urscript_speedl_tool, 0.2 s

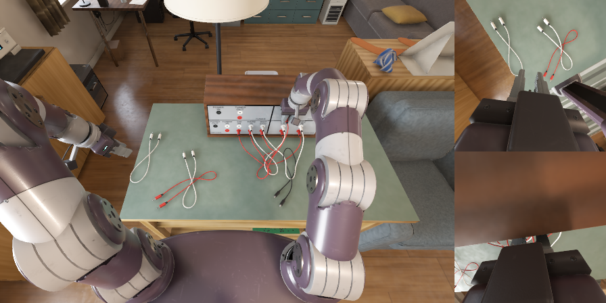R 256 645 596, 0 98 21, 100 0 -1, 24. L -337 548 376, 25 92 29, 76 0 -65, 24. Base. Head 0 55. Camera 784, 0 83 56, 100 0 0

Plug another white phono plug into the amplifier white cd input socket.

speedl(in_tool([0.001, 0.000, -0.036, 0.00, 0.00, 0.00]), a=5) # right
rq_move(191) # right
speedl(in_tool([0.001, -0.001, 0.001, 0.00, 0.00, 0.00]), a=5) # left
rq_move(191) # left
set_base([0.000, 0.000, 0.00])
set_head([0.00, 0.00])
